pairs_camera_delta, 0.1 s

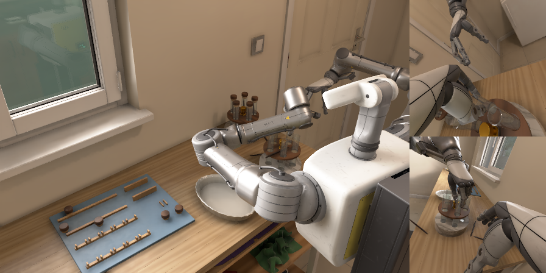R 466 -110 1601, -11 97 20, -97 -6 -23, 104, tips 9 -10 133, 25 112 135, 6 113 135, -11 113 131. L 343 -23 1495, -11 78 61, -34 55 -76, 7, tips 16 -37 133, 16 -72 135, 7 -49 67, -11 -47 60. Base. Camera 1799, -1 -84 -54

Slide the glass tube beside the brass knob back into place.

R: position x=+0 y=+0 z=+1 thumb thumb_x=+0 thumb_y=+0 thumb_z=+0 index index_x=+0 index_y=+0 index_z=+0 middle middle_x=+0 middle_y=+0 middle_z=+0 ring ring_x=+0 ring_y=+0 ring_z=+0 | L: position x=+2 y=+8 z=+3 rotation rx=+0.4 ry=-0.4 rz=+0.7 grip=-7 thumb thumb_x=+5 thumb_y=-41 thumb_z=-22 index index_x=+9 index_y=+45 index_z=-23 middle middle_x=+0 middle_y=-1 middle_z=+0 ring ring_x=+0 ring_y=+0 ring_z=+0 | base forward=+0 left=+0 turn_left=+0.0
